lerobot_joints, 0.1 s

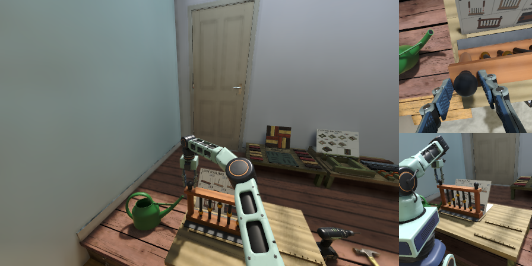R joints 15 70 69 53 -62 87 -130, 677 106 496, 0 0 -100, -30 -95 0, 49. Torso joints 460. Base. Camera 13 124 1067, 93 -11 -34, -12 -99 0
{"j1.pos": 15.4, "j2.pos": 69.6, "j3.pos": 69.5, "j4.pos": 53.0, "j5.pos": -61.5, "j6.pos": 87.1, "j7.pos": -129.5, "grip.pos": 36, "t1.pos": 459.6, "forward.pos": 0.0, "left.pos": 0.0, "turn_left.pos": 0.0}

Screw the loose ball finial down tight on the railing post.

{"j1.pos": 15.4, "j2.pos": 69.6, "j3.pos": 69.5, "j4.pos": 53.0, "j5.pos": -61.5, "j6.pos": 87.1, "j7.pos": -129.5, "grip.pos": 7, "t1.pos": 459.6, "forward.pos": -0.1, "left.pos": 0.0, "turn_left.pos": 0.0}
